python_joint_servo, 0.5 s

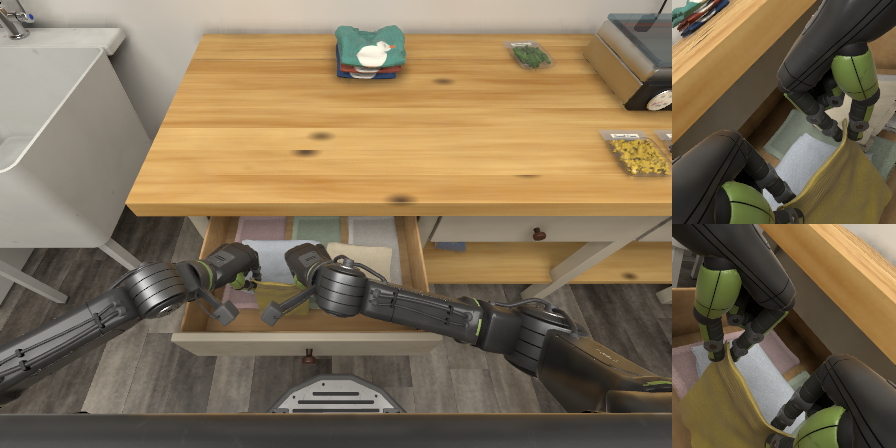R joints 31 17 -75 110 3 -70 56, 368 76 714, 4 11 -99, 88 47 9, 0, tips 15 36 125, 17 52 126, 7 45 62, -10 43 56, -22 42 51. L joints 6 56 -43 124 25 -44 34, 368 170 717, 4 -13 -99, -88 46 -10, 0, tips 16 -37 125, 17 -53 126, 6 -45 63, -10 -43 56, -22 -42 51. Torso joints 370. Base. Head 0 56. Camera 104 1 1327, 55 0 -83, 0 -100 0
right.servo_j([0.534, 0.294, -1.308, 1.912, 0.051, -1.228, 0.971])
right.gripper.move(0.000)
right.move_thumb(0.015, 0.036, 0.125)
right.move_index(0.017, 0.052, 0.126)
right.move_middle(0.007, 0.045, 0.062)
right.move_ring(-0.010, 0.043, 0.056)
right.move_little(-0.022, 0.042, 0.051)
left.servo_j([0.104, 0.974, -0.748, 2.164, 0.436, -0.773, 0.585])
left.gripper.move(0.000)
left.move_thumb(0.016, -0.037, 0.125)
left.move_index(0.017, -0.053, 0.126)
left.move_middle(0.006, -0.045, 0.063)
left.move_ring(-0.010, -0.043, 0.056)
left.move_little(-0.022, -0.042, 0.051)
torso.move(0.370)
base.move(0.000, 0.000, 0.000)
head.move(-0.001, 0.977)

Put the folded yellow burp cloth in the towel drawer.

right.servo_j([0.542, 0.290, -1.301, 1.858, 0.036, -1.173, 0.959])
right.move_thumb(0.017, 0.056, 0.117)
right.move_index(0.020, 0.032, 0.117)
right.move_middle(0.007, 0.045, 0.063)
right.move_little(-0.021, 0.041, 0.051)
left.servo_j([0.128, 0.941, -0.755, 2.102, 0.428, -0.738, 0.553])
left.move_thumb(0.017, -0.059, 0.117)
left.move_index(0.020, -0.031, 0.117)
left.move_middle(0.006, -0.044, 0.063)
head.move(0.000, 0.977)
